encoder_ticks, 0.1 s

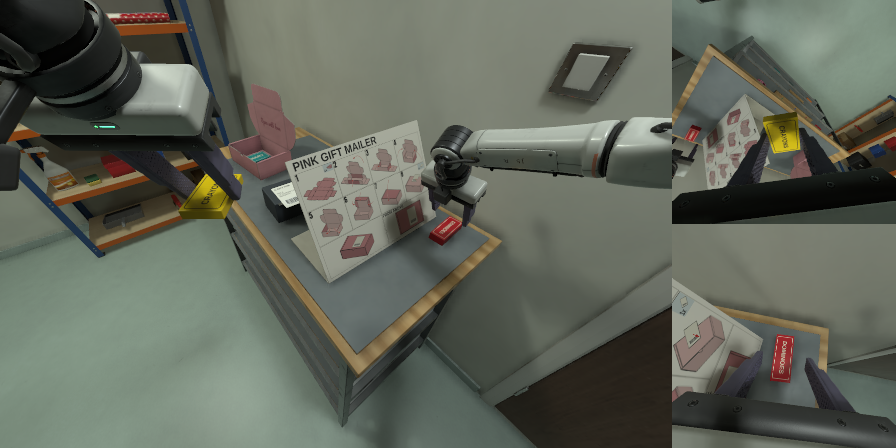R joints 103 26 -123 67 -100 69 -85, 662 -310 101, 33 -37 -87, -75 -66 0, 77. L joints 150 43 -117 123 -74 75 72, 432 171 334, 50 1 -87, 0 100 1, 54. Torso joints 364. Base. Head 0 42. Camera 154 0 520, 74 0 -67, 0 -100 0
3216,2339,647,2815,915,2835,1077,77,3758,2540,720,3450,1206,2901,2872,54,364,0,0,2048,2048,2527

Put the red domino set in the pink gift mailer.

3208,2334,645,2806,912,2832,1080,77,3757,2540,720,3450,1206,2900,2872,47,364,0,0,2048,2047,2527
